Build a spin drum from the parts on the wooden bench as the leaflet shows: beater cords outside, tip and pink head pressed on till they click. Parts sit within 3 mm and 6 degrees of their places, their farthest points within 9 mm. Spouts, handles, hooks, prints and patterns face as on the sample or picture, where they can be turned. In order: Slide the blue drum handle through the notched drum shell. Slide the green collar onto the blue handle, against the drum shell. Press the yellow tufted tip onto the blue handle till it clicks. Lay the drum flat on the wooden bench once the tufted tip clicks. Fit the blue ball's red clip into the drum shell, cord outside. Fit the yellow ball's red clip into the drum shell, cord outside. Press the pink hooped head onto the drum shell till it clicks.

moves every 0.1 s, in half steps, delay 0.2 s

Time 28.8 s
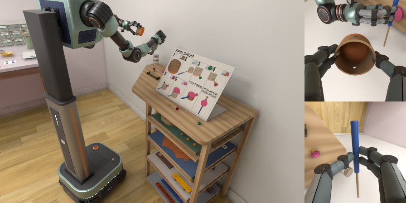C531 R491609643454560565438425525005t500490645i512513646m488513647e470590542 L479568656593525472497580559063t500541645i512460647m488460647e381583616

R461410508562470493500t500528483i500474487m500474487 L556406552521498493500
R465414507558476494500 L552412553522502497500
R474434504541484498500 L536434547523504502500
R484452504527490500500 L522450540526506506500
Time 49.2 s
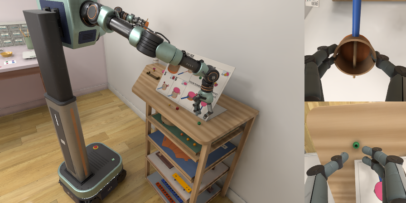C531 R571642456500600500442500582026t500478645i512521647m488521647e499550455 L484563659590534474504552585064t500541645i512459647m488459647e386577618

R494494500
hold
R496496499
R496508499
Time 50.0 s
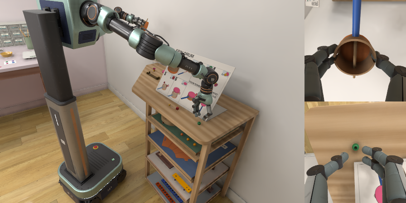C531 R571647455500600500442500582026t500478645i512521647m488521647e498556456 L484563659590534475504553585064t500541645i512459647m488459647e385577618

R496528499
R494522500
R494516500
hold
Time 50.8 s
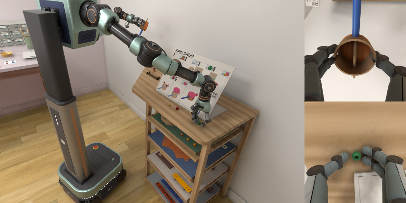C531 R571655455500600500442500581026t500478645i512521647m488521647e498564464 L484563659590534475504553585064t500541645i512459647m488459647e385577618

Rt500507500i500492500m500492500
Rt500502500i500498500m500498500
Rt500505499i500495499m500495499
Rt500508497i500493498m500493498
Rt500510497i500492498m500492498
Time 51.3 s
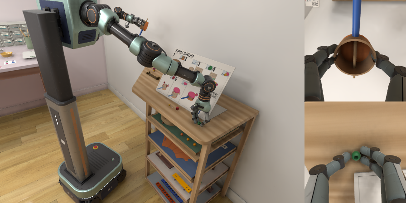C531 R571655455500600500442500581019t500482645i512517647m488518647e498564464 L484563659590534474504553585064t500541645i512459647m488459647e385577618

Ri500494498
Ri500495499m500494499
hold
Rt500505498m500494498
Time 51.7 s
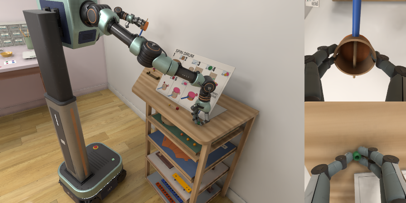C531 R571656455500600500442500581008t500488644i512513645m488513646e498565464 L484563659590534474504553585064t500541645i512459647m488459647e385577618

Rt500506498
R496494499i500495498
R496486499
R498474500
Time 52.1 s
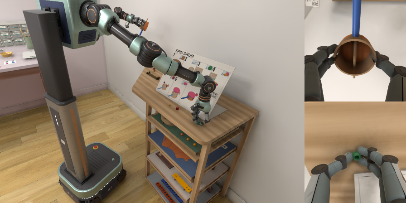C531 R571655455500600500442500581008t500487644i512512646m488513646e498564463 L484563659590534474504553585064t500541645i512459647m488459647e385577618

R496462499
R494456500
R494460501
R496472501
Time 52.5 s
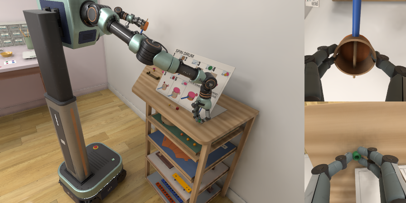C531 R571649455500600500442500582008t500487644i512512646m488513646e497558457 L484563659590534474504553585064t500541645i512459647m488459647e385577618

R496484501
hold
hold
hold
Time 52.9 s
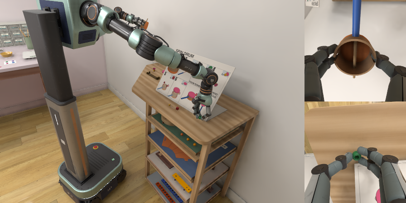C531 R571646455500600500442500582008t500487644i512512646m488513646e498554455 L484563659590534475504553585064t500541645i512459647m488459647e385577618

R499482511502502501500 L498508492486498503500
R502466526505506503500 L500520484469496510500
R507446544507508504500 L502534477452492514500
R510432557508508506500 L505548470436490518500
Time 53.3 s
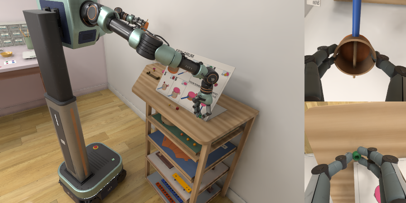C531 R572642458499600502444498583008t500487644i512512646m488513646e499552456 L485566658590534472501562579064t500541645i512459647m488459647e386577618

R516416572513510509500 L505560462421488524500
R516404582515514511500 L506564457410488528500
R512400583515516511500 L506558457407486531500
R508398581515516511500 L505544462407486533500
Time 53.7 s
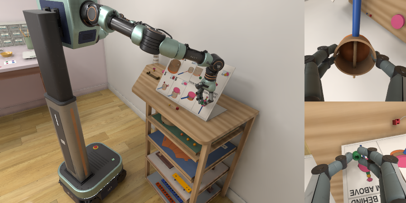C531 R576626473493599511451487586008t500487644i512512646m488513646e502548459 L487578650587530461482593533064t500541645i512459647m488459647e385581614

R504394581517518512500 L503538462406486536500
R499398579517520512500 L502530465410486535500
R496400583519522512500 L501522469408486537500
R492404591520522514500 L502516475407486540500
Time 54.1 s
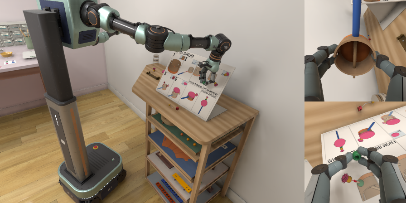C531 R578603491487596524465473590008t500487644i512512646m488513646e506547465 L488587641585522452458584464064t500541645i512459647m488459647e385583611

R489414597518522516500 L503510481409486541500
R488424608516522517500 L502506483407488542500
R486440617515520517500 L501500487407488542500
R482454620512518516500 L502498493409488541500
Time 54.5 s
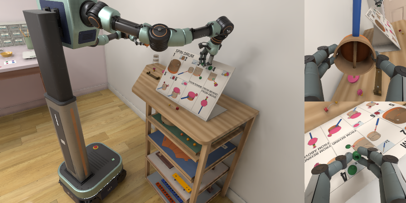C531 R577585513482590539484459590008t500487644i512512646m488513646e510548476 L490590637585512448447525419064t500541645i512459647m488459647e385585608

R479466625508518517500 L503496497408490543500
R476476626504516516500 L502494500408492543500
R471486631501514514500 L503492503408492543500
R468492628499512511500 L501496506410492543500
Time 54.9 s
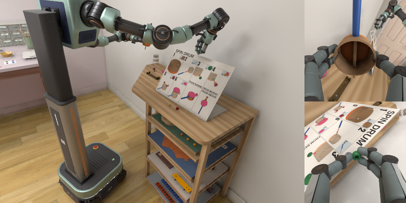C531 R573577541476585546502453588008t500487644i512512646m488513646e513551493 L491589636586504449458451424064t500541645i512459647m488459647e385585608

R461498625496510509500 L502498510408492543500
R456502622494510510500 L501504512408492543500
R450508624492510508500 L501510512408492543500
R444512621489508505500 L501516512408492543500
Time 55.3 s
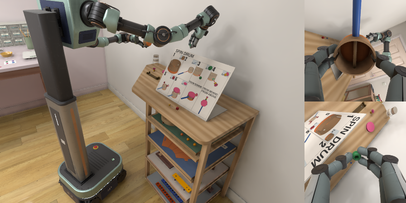C531 R566577569473585546513456589008t500487644i512512646m488513646e512554512 L492590638589499454485404475064t500541645i512459647m488459647e385586607

R437514619486508503500 L499524515405490542500
R433516611486508501500 L498534515407490542500
R424518608485508499500 L495544514407490542500
R417522605483506498500 L495550512407490542500
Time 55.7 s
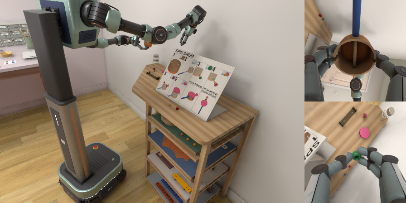C531 R553581594473588539520466592008t500487644i512512646m488513646e506556530 L493595642592498461516411543064t500541645i512459647m488459647e384587607

R412524600481506497500 L492562508409490541500
R410524594482506494500 L489566505415488540500
R404522588482506492500 L488562503426488535500
R395522582481506488500 L490554500439490528500
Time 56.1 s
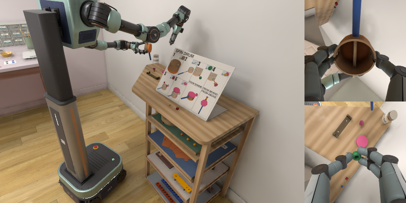C531 R535587617477593527524478595008t500487644i512512646m488513646e494559548 L493609644595503469530465589064t500541645i512459647m488459647e383588606

R388520573482506484500 L494544500463494517500
R386522565482506484500 L496538499483498508500
R393520558484506485500 L496528499
R404520553484504485500 L498518499
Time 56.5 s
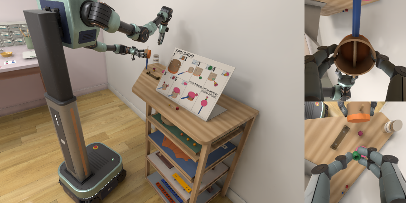C531 R512592633487598514527489596008t500487644i512512646m488513646e477561563 L492620645596507472528499596064t500541645i512459647m488459647e383587608

R427518539489504488500 L497508497
R449520525492502492500
R473528509
R492528500
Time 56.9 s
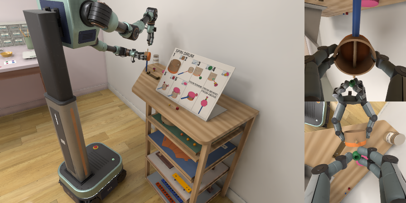C531 R496597643497600505529496596008t500487644i512512646m488513646e464560570 L491624645596507472528499596064t500541645i512459647m488459647e384584611

R499520496
R499504496
hold
L497494497
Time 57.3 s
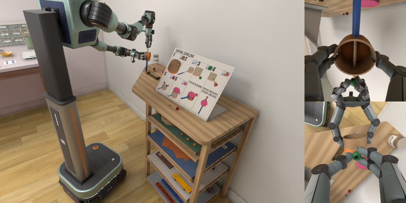C531 R495601643497600505529497596008t500487644i512512646m488513646e463561570 L492624645596507472528499596064t500541645i512459647m488459647e384584611

hold
hold
hold
R500498494
R502500493 L498494492
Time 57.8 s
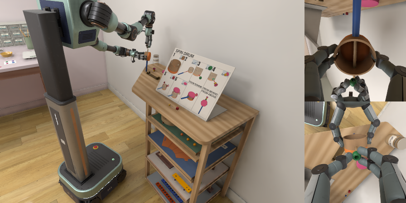C531 R495601643497600505528496596008t500487644i512512646m488513646e463561570 L492624645596507472528499596064t500541645i512459647m488459647e385584611

hold
hold
hold
R497502497502502501500
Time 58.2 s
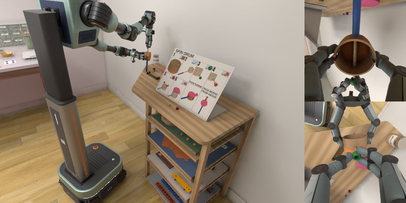C531 R495602643497600505528496596008t500487644i512512646m488513646e463561570 L492623645596507472528499596064t500541645i512459647m488459647e384585610

R498506499503502503500
R498512499
R497514497
R497522497
R497526497
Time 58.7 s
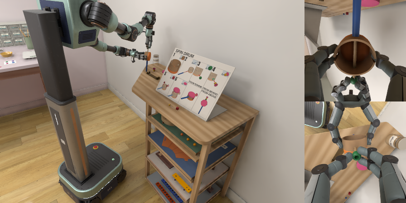C531 R495604643495600506529496596008t500487644i512512646m488513646e463563569 L492623645596507472528499596064t500541645i512459647m488459647e384585610

R497524497
R497520497
hold
R497502497
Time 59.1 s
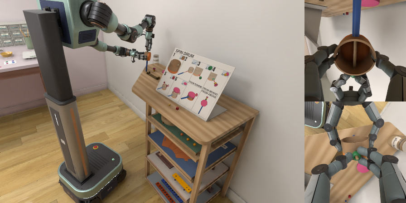C531 R495609643495600506529496596008t500487644i512512646m488513646e463564568 L492623645596507472528499596064t500541645i512459647m488459647e384585610

R497498497502500500500
hold
hold
Rt500505498i500497499m500496499
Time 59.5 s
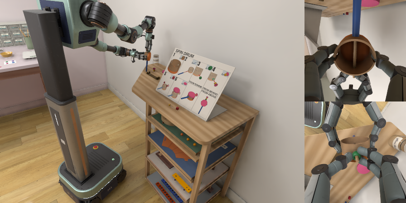C531 R495610643495600507529495595008t500488644i512512646m488513646e462565568 L492623645596507472528499596064t500541645i512459647m488459647e384585610

Rt500502500i500499500m500499500
Rt500499500i500501500m500501500
R499498496t500498500i500502500m500502500
Rt500497500i500503500m500503500
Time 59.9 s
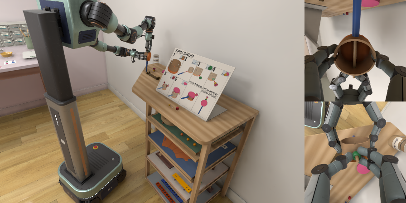C531 R495610643495600507529495595009t500487644i512513646m488513646e462565568 L492623645596507472528499596064t500541645i512459647m488459647e384585610

Rt500496500i500504500m500504500
Rt500492500i500508500m500508500
Rt500493500
Rt500494501
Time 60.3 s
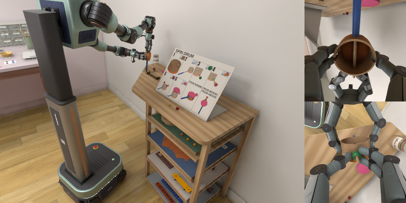C531 R495610643495600507529495595016t500483644i512516646m488517646e462565568 L492623645596507472528499596064t500541645i512459647m488459647e384585610

Ri500503501
hold
R499494496
R499492496
R497490497
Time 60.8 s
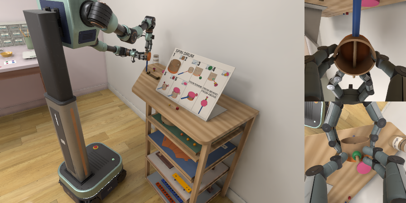C531 R495610643495600506529495595029t500476645i512523647m488523646e462565568 L492623645596507472528499596064t500541645i512459647m488459647e384585610

R497490497 L497492497
R497488497 L495480497
R499486496 L493464496500502500500
R499484496 L477452489503512497500
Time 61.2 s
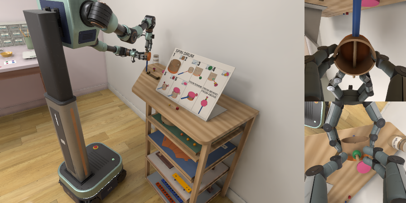C531 R495609643495600507529495595030t500476645i512523647m488523646e462565568 L492623645596507472528499596064t500541645i512459647m488459647e384586609

R500484498 L457446484508524492500
R500486498 L432442476515538484500
R501490498t500504499i500499499 L416442461521550478500
R504488501t500512498i500496499m500498500 L423454437526556471500i500511498m500514496
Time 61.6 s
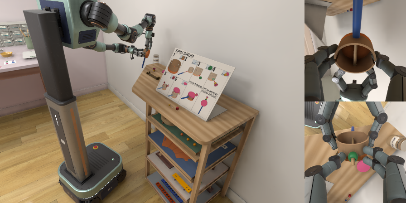C531 R495605642495600506529496596037t500468647i512523647m488523646e463564569 L486614643592506461539494592065t500544645i512462646m488461647e379589609

R500488500t500511497i500495498m500497499 L450472416526552463500
R501486496t500507498i500496499m500496499 L493498399519540462500i500514498
R500486494t500499501i500503501m500502501 L522514389514528464500
R500488494 L506514402511528468500
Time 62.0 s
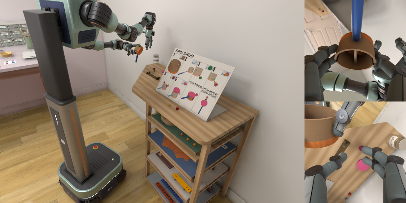C531 R495603643495600506529495596025t500478644i512519645m488521646e463563569 L472606629573498431564467569065t500542645i512460646m488459646e380589609

R499490496t500493501i500508501m500507501 L472504427510530473500
R498492499 L458498455505526480500
R496492499 L460496473503520487500
L477494489502510493500
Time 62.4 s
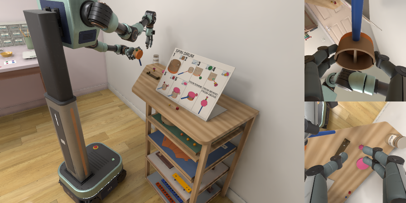C531 R496601643495600507529495595033t500474645i512524647m488525647e463562569 L471609609555489417568448552065t500542645i512460646m488459646e385587606

hold
hold
hold
hold
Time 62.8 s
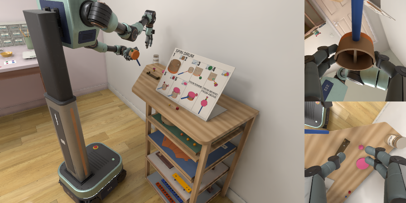C531 R495600643495600507529495595038t500472645i512527647m488527647e463562569 L467609608549488414568444547065t500542645i512460646m488459646e384587606

hold
hold
R495498497 L498498499
hold
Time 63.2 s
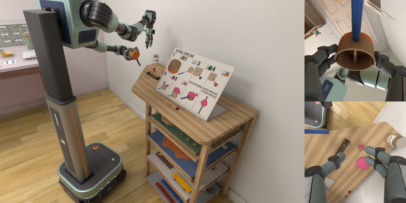C531 R495600643495600507529495595038t500472645i512527647m488527647e463562569 L467609608549488414569444547065t500542645i512460646m488459646e385587606

hold
hold
B504501501
B514505503
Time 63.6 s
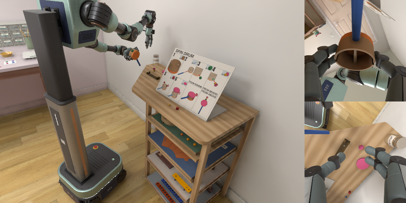C531 R495600643495600507529495595038t500472645i512527647m488527647e463562569 L468609608549488414569444547065t500542645i512460646m488459646e385587606

B527509505
B537512506
B540513507
B537513507
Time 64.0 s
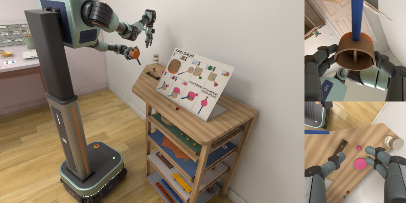C531 R496599650495600507528494596038t500472645i512527647m488527647e466561581 L469608615550488414568444547065t500542645i512460646m488459646e387586617

R497494495 B529510505
B514504502
hold
hold
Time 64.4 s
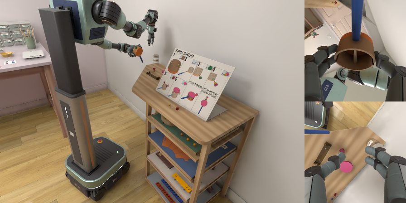C531 R499601671495600505527496596038t500472645i512527647m488527647e469562595 L473610635552487415567445549065t500542645i512460646m488459646e389588629

hold
hold
hold
hold
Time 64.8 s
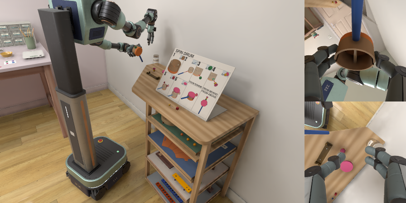C531 R498599666495600507527495596038t500472645i512527647m488527647e469562594 L472608630552488415567444549065t500542645i512460646m488459646e389587628

hold
hold
hold
hold
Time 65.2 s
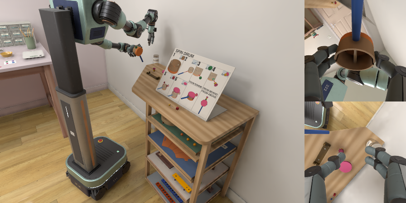C531 R499601669495600506527495596038t500472645i512527647m488527647e469562594 L472609633552488415567445549065t500542645i512460646m488459646e389587629

hold
hold
L498498500
hold
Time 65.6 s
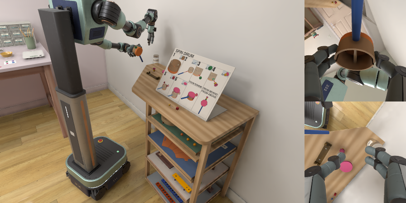C531 R499600668495600506527495596038t500472645i512527647m488527647e469562594 L472609632552488415567444549065t500542645i512460646m488459646e390587629

hold
hold
hold
R502510493
